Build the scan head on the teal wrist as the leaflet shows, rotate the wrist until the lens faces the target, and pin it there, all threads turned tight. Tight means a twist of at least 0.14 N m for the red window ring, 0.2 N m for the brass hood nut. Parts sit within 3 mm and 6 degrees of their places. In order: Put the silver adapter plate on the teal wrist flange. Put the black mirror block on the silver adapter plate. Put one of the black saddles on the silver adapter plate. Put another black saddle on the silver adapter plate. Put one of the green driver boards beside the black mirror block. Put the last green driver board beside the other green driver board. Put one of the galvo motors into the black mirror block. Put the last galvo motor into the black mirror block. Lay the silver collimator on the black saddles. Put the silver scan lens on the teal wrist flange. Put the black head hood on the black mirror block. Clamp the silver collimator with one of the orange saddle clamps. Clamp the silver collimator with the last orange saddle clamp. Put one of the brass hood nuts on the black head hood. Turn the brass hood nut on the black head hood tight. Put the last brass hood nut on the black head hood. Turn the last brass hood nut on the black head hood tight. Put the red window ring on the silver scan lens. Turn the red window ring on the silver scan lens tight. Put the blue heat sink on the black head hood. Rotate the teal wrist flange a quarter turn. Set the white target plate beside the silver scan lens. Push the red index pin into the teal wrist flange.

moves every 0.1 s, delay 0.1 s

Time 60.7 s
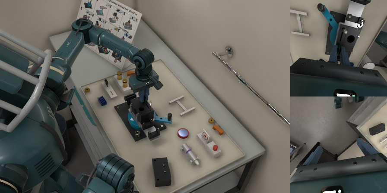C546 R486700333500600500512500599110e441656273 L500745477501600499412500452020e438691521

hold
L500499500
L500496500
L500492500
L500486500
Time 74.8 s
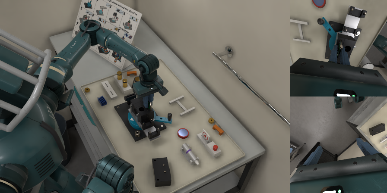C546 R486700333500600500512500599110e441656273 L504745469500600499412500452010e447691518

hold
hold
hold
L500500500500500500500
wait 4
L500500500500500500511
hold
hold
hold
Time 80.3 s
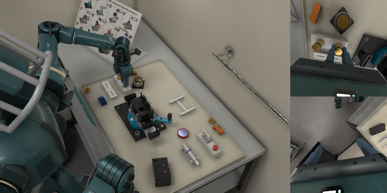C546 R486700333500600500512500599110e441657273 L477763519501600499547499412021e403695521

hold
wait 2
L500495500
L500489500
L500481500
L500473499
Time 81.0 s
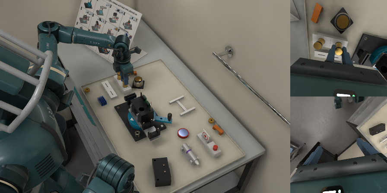C546 R486700333500600500512500599110e441657273 L477758519501600499547499412021e402694521

L501467497
L504463493e504502501
Re500497500 L509457480e513503503
L513453468e523500504
L516456459e531495505
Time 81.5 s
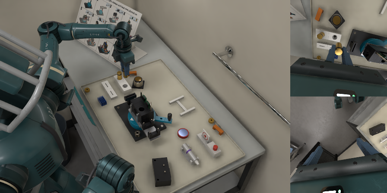C546 R486700333500600500511500599110e441656273 L481736511502600499547499412021e406695522

L519463452500499501500e541496504
L521469447
L522473444
L522481442
L522492442
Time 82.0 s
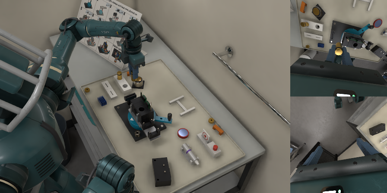C546 R486700333500600500512500599110e441656273 L492720482501600500548500412021e433690522

L518515452
L513533466499500500500
L507537482
L502531494
L500524499
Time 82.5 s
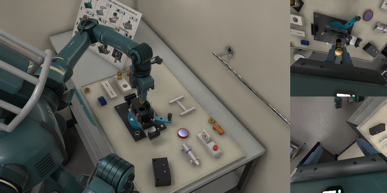C546 R486700333500600500511500599110e441656273 L498733466500600499548499412021e445690519

L500517500
L500511501
L500507501
hold
hold
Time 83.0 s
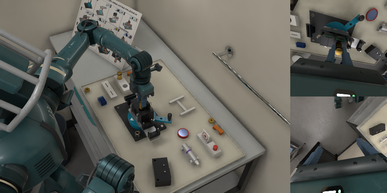C546 R486700333500600500512500599110e441656273 L498739466501600499548499412021e444691519

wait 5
L499501500
L499502499501500500500
L500503499
L500504499
L500505500
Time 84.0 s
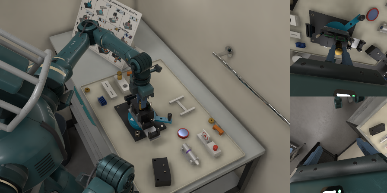C546 R486700333500600500512500599110e441656273 L498741466501600500548500412021e445691519

L500505500
L500505500
L500505500
L500505500
L500504500
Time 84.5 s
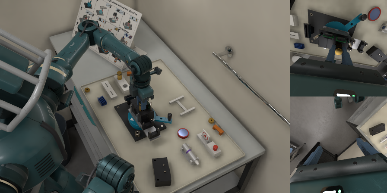C546 R486700333500600500512500599110e441656273 L498743466501600500548500412021e444692519

L500504500
L500504500
L500505500
L500505500
L500504500
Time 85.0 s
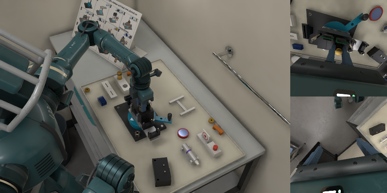C546 R486700333500600500512500599110e441656273 L498746466501600500548500412021e444692519

L500504500
L500504500
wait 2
L500502500
L500501500500500500510
L500500500500500500508
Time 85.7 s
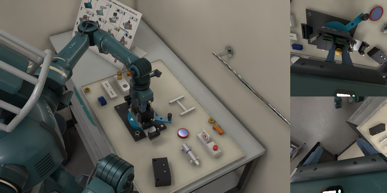C546 R486700333500600500512500599110e441656273 L498746466501600500548500412024e444692519

hold
L500500500
hold
L500498500
L500494500
L500487500
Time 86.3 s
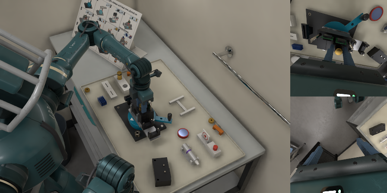C546 R486700333500600500512500599110e441656273 L498745466501600500548500412029e444692519

L500480501500501500500
L497471507499504502500
L493465516499509503500
L487476530498518505500
L481492541498525507507
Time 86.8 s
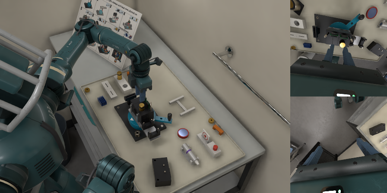C546 R486700332500600500512500599110e441656273 L494731473497600499534500406029e439690520

L479505545498529508500
L480511543499530509500
L481515541501531509500
L482517539502532509500
Re500500500 L483517539503532509500e486504501
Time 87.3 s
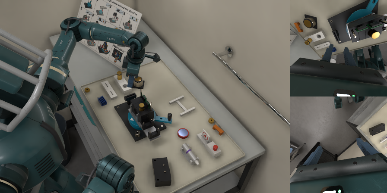C546 R486700333500600500512500599110e441656273 L484737496481598505478500402036e425691523

L483517540503532509500
L484517541504532508500
L483518542506531508500
L484517541506529506500
L486516540505526505500
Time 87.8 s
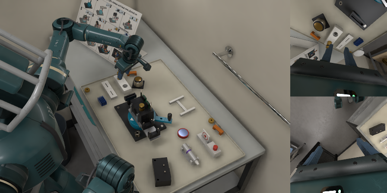C546 R486700333500600500512500599110e441656273 L475747519475593527428501431036e416691523

L488514535505521504500
L490511527504515502500
L493508518503510501500e488501499
L496505511501506501500
L499502505
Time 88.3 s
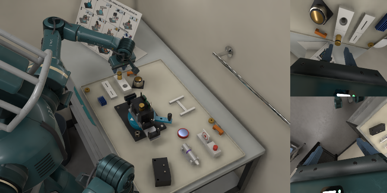C546 R486700333500600500512500599110e441656273 L470752532480590538412500452036e408690522

hold
hold
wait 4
L500505501
L501511502
L501515502499500499500
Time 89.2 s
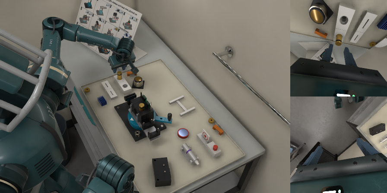C546 R486700333500600500512500599110e441656273 L470754533479590538412500452036e408690522

L501516501
L500512500
L500508500
L500504500
hold
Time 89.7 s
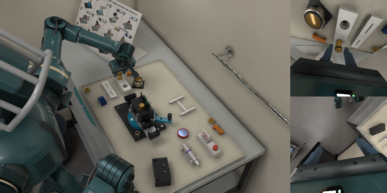C546 R486700333500600500512500599110e441656273 L470761533480591537412500452036e409690523

hold
L500500499500500500464
hold
L500500500
hold
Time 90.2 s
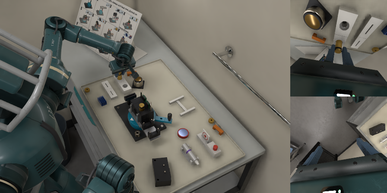C546 R486700333500600500512500599110e441656273 L470761533480591537412501452022e410690523

hold
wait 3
L500494500
L500488500
L500481500
L501476498499500500500
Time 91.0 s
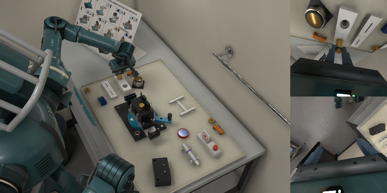C546 R486700333500600500512500599110e441656273 L470757533480591537412501452021e408690522

L503477491493500496500e490505499
L505482482485500492500
L507488474476500487500
L509493469470499484500
L511496467468499483500e478514494
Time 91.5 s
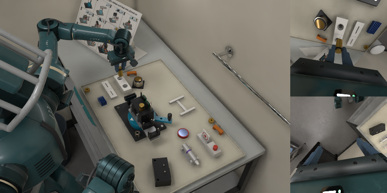C546 R486700333500600500512500599110e441656273 L473747524495599511412501452021e399693521

L511497467467500482500e479517493
L510496467465500481500e478521491
L510495467464500480500e481524490
L511498466463500479500
L510502467464499480500
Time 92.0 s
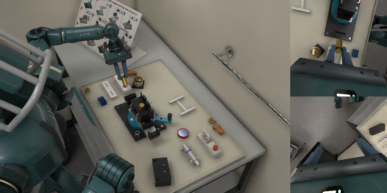C546 R486700333500600500511500599110e441656273 L478745506528582449412501453021e389705516

L508510475469499483500
L506518483475500486500e499532490
L505520487486500492500
L505517488
L505510488500500500500
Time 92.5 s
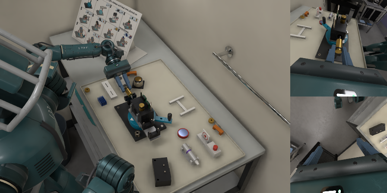C546 R486700333500600500512500599110e441656273 L482752494544543421412501452021e388717512

L506503488
L505500491
L503500495
hold
hold
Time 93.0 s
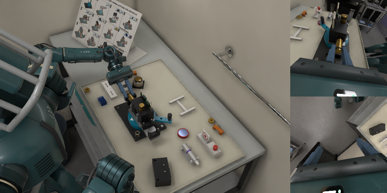C546 R486700333500600500512500599110e441656273 L485754490544544421412501452021e389717512

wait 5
L501500499499500500500
L503500498499501501500
L503500497
L503500496
L502499496
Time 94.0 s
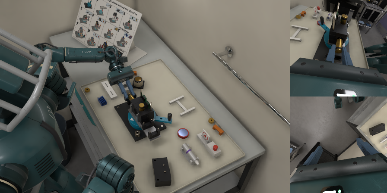C546 R486700333500600500512500599110e441656273 L486754489542543421412500453021e391717513

L502499496
L502500496
L503500496
L503500495
L502500496
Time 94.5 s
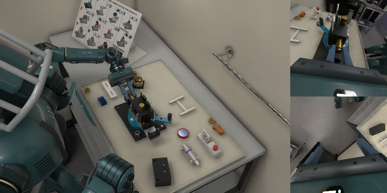C546 R486700333500600500512500599110e441656273 L487754486542543420412500453021e391717513

L502501496
L503501496
L503500496
L502500496
L502500496
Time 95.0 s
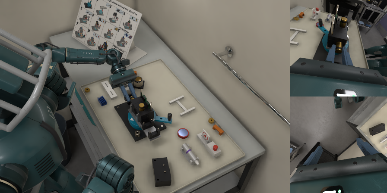C546 R486700333500600500512500599110e441656273 L488754484542543420412500453021e392716514

L502500496
L503500496e502505499
L503500496e502505499
L502500496e501501500
L502501496
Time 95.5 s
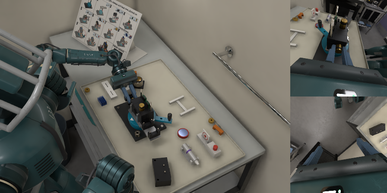C546 R486700333500600500512500599110e441656273 L489754482542543420412500453021e392718514

L502500496
hold
hold
L501500498
L500501499500500500511
hold
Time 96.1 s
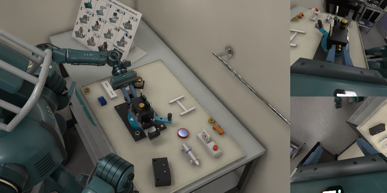C546 R486700333500600500512500599110e441656273 L489754482543543421412500453022e392717514

hold
L501500500
hold
L499498502
L497497504
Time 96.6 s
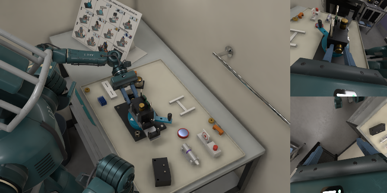C546 R486700333500600500512500599110e441656273 L489754482543543421412500453032e392717514

L495493508
L494486512
L495469510
L498453504502500501500e497490502
L505447495506501504500e505485507
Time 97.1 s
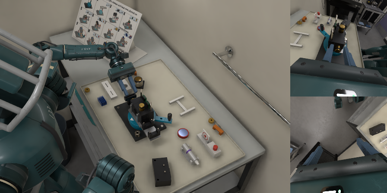C546 R486700333500600500512500599110e441656273 L487740486543545421412500453032e390714514

L514449487510501506510
L526464475513500507500
L535481464515500508500
L538496460516500508500
L539506460516500508500
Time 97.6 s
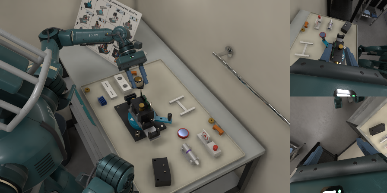C546 R486700333500600500512500599110e441656273 L501724472534569436412500453042e410699522

L539512461516500509500
L539514461517500509500
L539514462518500509500
L538514463518499509500e578475472
L538515463518499509500
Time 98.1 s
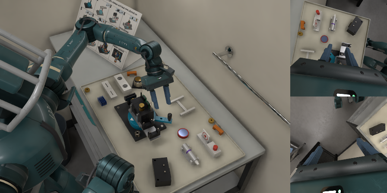C546 R486700333500600500512500599110e441656273 L522731450519590462412499453042e451686516

L538516463518500509500
L537522464517500509500
L535527466516500508500
L530535471514500507500
L524542477512500505500
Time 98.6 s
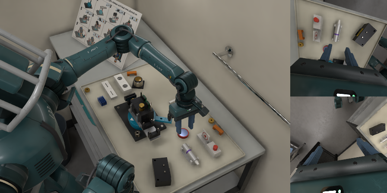C546 R486700332500600500512500599110e441656273 L541744430504600491412499453042e485681486

L516542487508500503500e521512463
L508536494504500502500e511511478
L504526499e505510490
L502516501e503509496
L501507501
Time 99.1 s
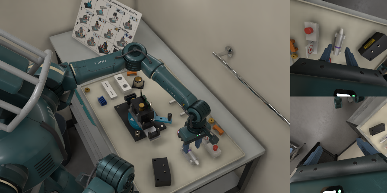C546 R486700333500600500511500599110e441656273 L546761426500600499412499453042e491687474

L500502501
hold
L500500501
hold
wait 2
L500503500
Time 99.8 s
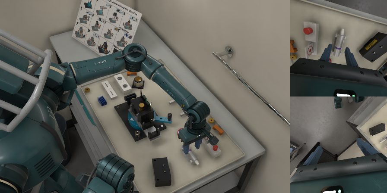C546 R486700333500600500512500599110e441656273 L546761426500600499412499453042e491688474

L500507500501499499500
L499513500
L499516500
L500516501
L500512500
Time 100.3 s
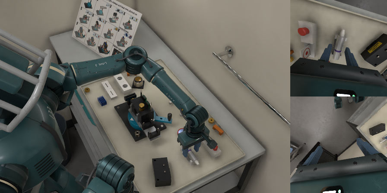C546 R486700333500600500512500599110e441656273 L546768426501600499412500452042e492691473

L500508500
L500505500
hold
L500501500
L500500500500500500460
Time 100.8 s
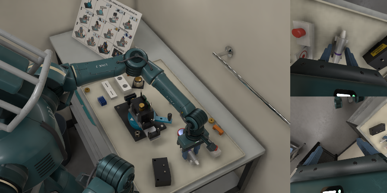C546 R486700333500600500512500599110e441656273 L546771426501600499412501452042e492692473

L500500500500500500460
L500500500500500500460
hold
hold
hold
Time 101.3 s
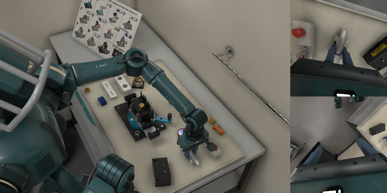C546 R486700333500600500512500599110e441656273 L546771426501600499412501452023e492692473

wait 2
L500498500
L500495500
L500488500
L498479501
L490466505
L479456511
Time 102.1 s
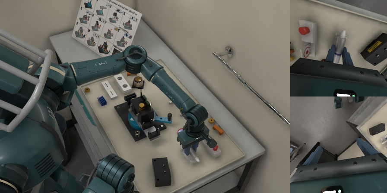C546 R486700332499600500512500599110e441656273 L544761427501600500412501452023e490687477

L464460520
L451471527
L445481529500501501500e464488546
L445488529500501502500e462493542
L453495524
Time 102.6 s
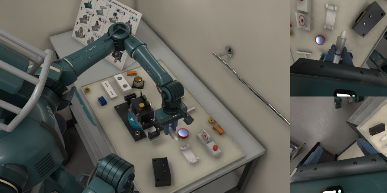C546 R486700333499600500511500599110e441656273 L519747441501600499412501453023e473679500

L464501518
L477506512500500501500
L488508506
L496505502
hold
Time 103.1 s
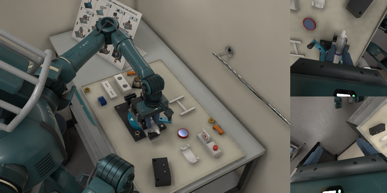C546 R486700333500600500512500599110e441656273 L508749447500600499412500453023e465681507

L500500500
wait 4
L500500501
L499502503501499500500
L497503504
L498504503
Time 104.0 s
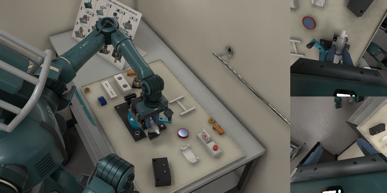C546 R486700333500600500512500599110e441656273 L507750448500600500412500452023e464682508

L499504501
L500504500
L500504500
L500505500
L500505500
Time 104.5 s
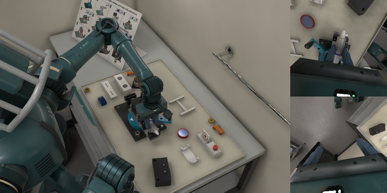C546 R486700333500600500512500599110e441656273 L507753448500600500412500452023e464683508

L500505500
L500505500
L500504500
L500504500
L500505500
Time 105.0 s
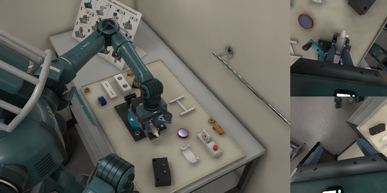C546 R486700333500600500512500599110e441656273 L507755448500600500412500452023e465684508

L500505500
L500504500
L499505500
L499506500
L500500500
